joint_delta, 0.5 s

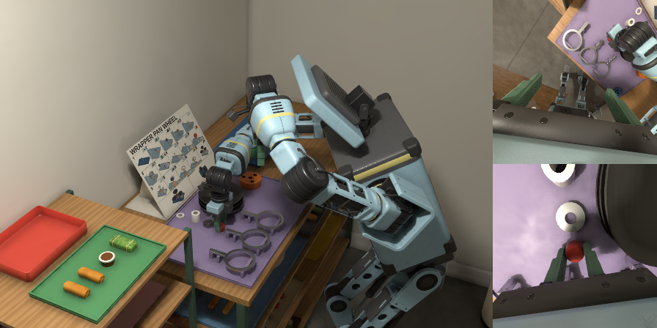R joints 108 23 -96 84 85 -80 92, 543 -101 849, 0 0 -100, -51 -86 0, 30. L joints 147 19 -76 84 -60 115 -105, 425 76 1266, 0 0 -100, 0 -100 0, 110. Torso joints 420. Base. Camera 573 1596 2193, -6 -84 -54, -100 7 0

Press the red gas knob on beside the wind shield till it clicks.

R563569533584548438508490 L500498499499500500501500 B500500500
